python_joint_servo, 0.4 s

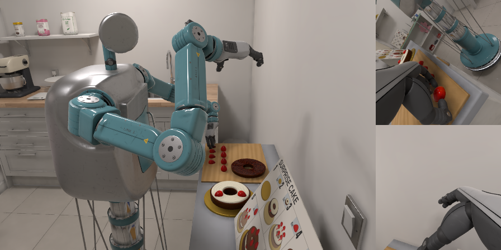R joints 80 31 -30 121 63 -87 86, 446 -57 561, 15 77 -62, 98 -4 20, 96, tips 15 -12 123, 21 106 124, 4 106 125. L joints 37 58 -52 38 119 -83 -145, 358 513 5, 20 -7 -98, 20 98 -2, 19, tips 17 -23 106, 17 -71 107, 6 -44 74. Torso joints 443. Base. Camera 381 -949 716, -10 93 -37, 100 9 -4
right.servo_j([1.391, 0.543, -0.532, 2.107, 1.102, -1.510, 1.506])
right.gripper.move(0.096)
right.move_thumb(0.015, -0.012, 0.123)
right.move_index(0.021, 0.106, 0.124)
right.move_middle(0.004, 0.106, 0.125)
left.servo_j([0.649, 1.018, -0.902, 0.665, 2.074, -1.454, -2.523])
left.gripper.move(0.019)
left.move_thumb(0.017, -0.023, 0.106)
left.move_index(0.017, -0.071, 0.107)
left.move_middle(0.006, -0.044, 0.074)
torso.move(0.443)
base.move(0.000, 0.000, 0.000)

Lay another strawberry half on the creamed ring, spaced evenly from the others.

right.servo_j([1.392, 0.541, -0.534, 2.104, 1.101, -1.510, 1.506])
left.servo_j([0.655, 1.008, -0.904, 0.647, 2.069, -1.457, -2.532])
left.gripper.move(0.015)
left.move_thumb(0.017, -0.028, 0.107)
left.move_index(0.017, -0.067, 0.108)
